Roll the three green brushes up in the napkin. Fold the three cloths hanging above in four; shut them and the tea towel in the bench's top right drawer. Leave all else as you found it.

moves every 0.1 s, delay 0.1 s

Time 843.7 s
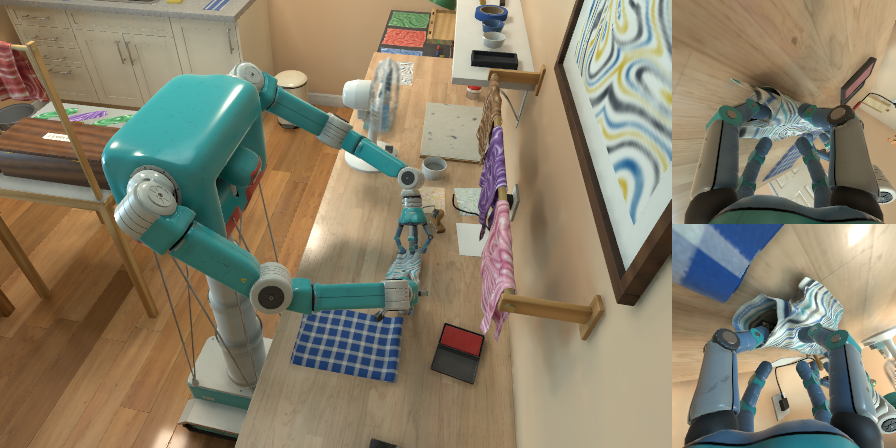C543 R542761464530573561500436577045t500470624i529500623m500529623r471500623e454710427 L548760504504574433596477481044t500528623i529500623m500471623r472500623e488705581

R497491506501500496500t500509497 L495492495497501496500
R497491506501499496500 L495492494498501496500
R498492506501499496500 L495492494498501497500
R498492506501500496500 L495492494497501497500i486500497
R499491506501500497500t500508498 L496491494497501497500
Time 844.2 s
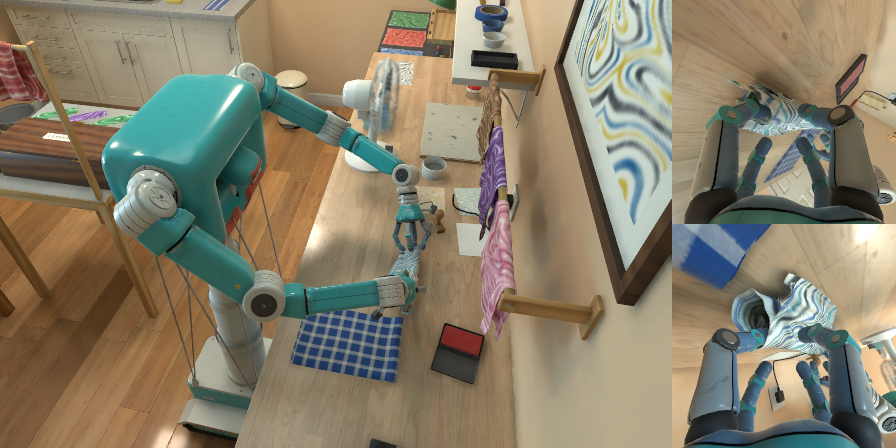C543 R540758464534572560496437577043t500472623i529500623m500529623r471500623e450714424 L547758504509573432594471481044t500528623i529500623m500471623r472500623e487706586

R499492506501499497500 L496491494
R499491506501499497500 L496491494498500498500
R499491506501499497500t500507498 L497491494498500497500i485500496
R499491506501499497500 L496491495
R499492506501499497500t500507499 L496491495497501498500i485500495
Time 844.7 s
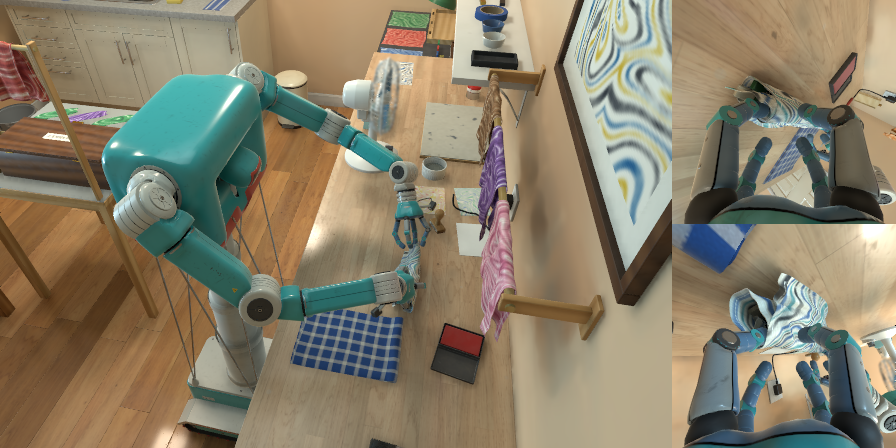C543 R540754464538571560493438578043t500472623i529500623m500529623r471500623e448716423 L547754504513571431592466482044t500528623i530500624m500471623r472500623e487706589

R499492505501500497500 L497491494497501498500
R499491505500500497500 L497491494498501498500i485500495
R499491506 L497490494498501498500i485500495
R499491506501499498500 L497491495498501498500
R500491506501499497500 L497491495498501498500
